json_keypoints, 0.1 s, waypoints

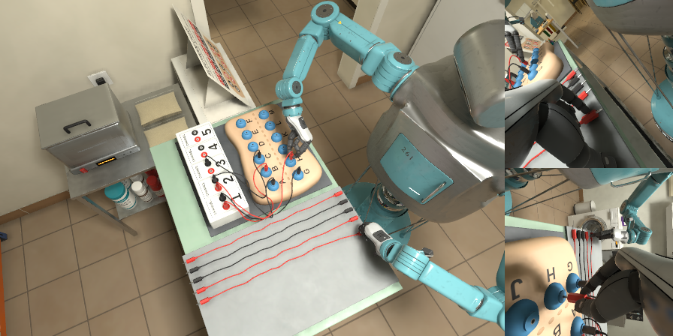R 380 -284 965, 56 18 -81, -26 97 3, 0, tips 15 36 124, 17 57 125, 7 45 62. L 336 85 877, 0 0 -100, 17 99 0, 50, tips 15 -3 125, 15 -91 126, 7 -44 74. Base. Camera 757 87 1896, -22 -39 -89, -83 56 -3
{"right": {"points": [312.9, -305.4, 1062.6, 382.7, -293.8, 965.1, 377.5, -274.5, 965.7], "thumb": [14.9, 36.4, 124.2], "index": [16.6, 57.2, 125.5], "middle": [6.7, 44.7, 62.4]}, "left": {"points": [335.6, 85.5, 996.5, 342.2, 119.7, 876.6, 330.2, 51.1, 876.5], "thumb": [15.1, -2.7, 124.6], "index": [14.9, -91.2, 125.6], "middle": [6.6, -43.7, 73.8]}, "base": [0.0, 0.0, 0.000]}

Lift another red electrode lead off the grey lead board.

{"right": {"points": [312.9, -306.3, 1060.3, 382.8, -294.1, 963.0, 377.4, -274.3, 963.8], "thumb": [19.5, 61.9, 113.2], "index": [20.8, 32.3, 113.5], "middle": [6.7, 44.8, 62.3]}, "left": {"points": [335.5, 81.3, 998.5, 342.4, 115.3, 878.5, 328.9, 46.7, 878.6], "thumb": [14.9, -2.7, 124.6], "index": [14.9, -88.6, 122.6], "middle": [6.6, -44.0, 73.5]}}
